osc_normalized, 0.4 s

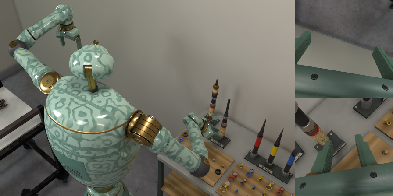R 504 -388 161, 55 -53 -65, -69 -72 1, 39. L 372 459 478, 0 0 -100, 0 100 0, 110. Base. Camera -656 -718 1536, 60 40 -69, 55 -84 -1

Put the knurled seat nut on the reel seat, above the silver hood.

[-0.389, -0.237, -0.331, 0.000, 0.000, 0.000, 0.29, 0.000, 0.000, 0.000, 0.000, 0.000, 0.000, -1.00, 0.000, 0.000, 0.000]
